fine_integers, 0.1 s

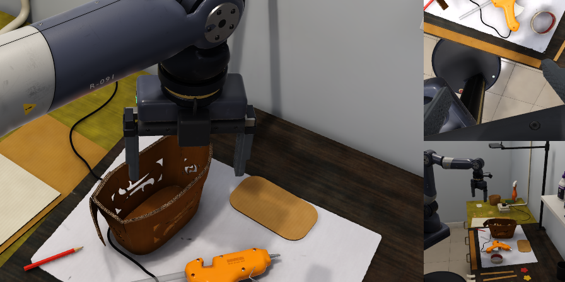R 206 -366 407, 0 0 -100, -17 -99 0, 110. Camera -301 -210 995, 66 -24 -72, -28 -96 6
20605,-36626,40696,-31295,2684,22,11000

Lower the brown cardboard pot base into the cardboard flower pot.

23832,-39132,37372,-30613,7012,21,11000
